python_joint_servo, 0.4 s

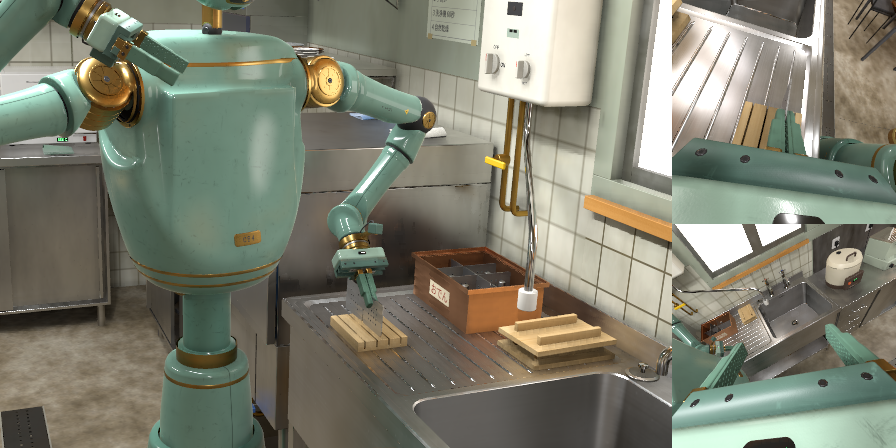R joints 36 75 18 132 -89 92 -22, 313 -254 1518, 51 70 -51, 79 -61 -4, 110. L joints 11 79 -105 122 -54 -63 -38, 154 317 989, 70 -24 -67, -31 -95 2, 1. Torso joints 565. Base. Camera 1472 -931 1656, -73 63 -26, 64 76 4
right.servo_j([0.622, 1.311, 0.307, 2.298, -1.555, 1.606, -0.376])
right.gripper.move(0.110)
left.servo_j([0.190, 1.374, -1.827, 2.131, -0.934, -1.102, -0.655])
left.gripper.move(0.001)
torso.move(0.565)
base.move(0.000, 0.000, 0.000)

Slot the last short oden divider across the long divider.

right.servo_j([0.623, 1.312, 0.306, 2.298, -1.555, 1.606, -0.377])
left.servo_j([0.188, 1.553, -1.795, 2.274, -0.861, -1.149, -0.571])
left.gripper.move(0.000)
